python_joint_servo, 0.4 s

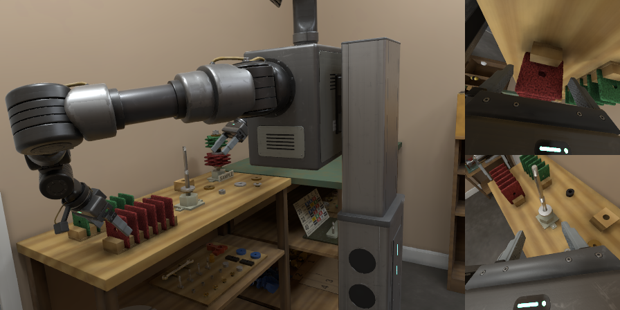R joints 79 60 -84 136 -41 -13 -87, 453 -151 188, 34 69 -64, 89 -45 0, 74. L joints 85 64 -105 99 -50 27 37, 472 335 68, -2 -61 -79, 100 -3 0, 110. Torso joints 721. Base. Camera -313 910 418, 55 -82 -19, -84 -55 -6
right.servo_j([1.382, 1.039, -1.468, 2.368, -0.718, -0.236, -1.513])
right.gripper.move(0.074)
left.servo_j([1.487, 1.119, -1.835, 1.725, -0.865, 0.467, 0.640])
left.gripper.move(0.110)
torso.move(0.721)
base.move(0.000, 0.000, 0.000)

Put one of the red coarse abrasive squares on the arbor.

left.servo_j([1.461, 1.106, -1.837, 1.716, -0.842, 0.455, 0.636])
left.gripper.move(0.087)
